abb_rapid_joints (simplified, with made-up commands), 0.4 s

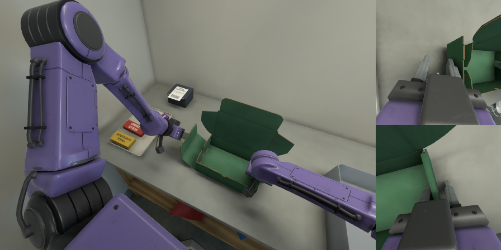R joints 85 20 71 98 -95 -86 109, 507 -34 20, 35 -8 -93, 3 -99 10, 33. L joints 143 26 -13 126 -60 25 20, 481 315 75, 58 -24 -78, -7 -97 25, 44. Torso joints 748. Base. Head 34 49. Camera 113 45 662, 55 37 -75, 56 -83 0
T_ROB_R: MoveAbsJ [85.4,20.2,70.9,97.7,-94.5,-86.0,109.1], v10, fine, tool0;
T_ROB_R: g_MoveTo 32.7;
T_ROB_L: MoveAbsJ [143.4,26.4,-13.4,125.8,-60.1,25.4,20.0], v10, fine, tool0;
T_ROB_L: g_MoveTo 44.0;
Set_torso [748.5];
Set_base [0.0,0.0,0.0];
Set_head [34.2,48.6];

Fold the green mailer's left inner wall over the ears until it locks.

T_ROB_R: MoveAbsJ [84.8,19.6,70.6,96.8,-94.9,-85.6,108.8], v10, fine, tool0;
T_ROB_R: g_MoveTo 33.7;
T_ROB_L: MoveAbsJ [148.3,15.1,-8.4,130.3,-48.1,23.6,21.7], v150, fine, tool0;
T_ROB_L: g_MoveTo 59.8;
Set_head [34.1,48.6];
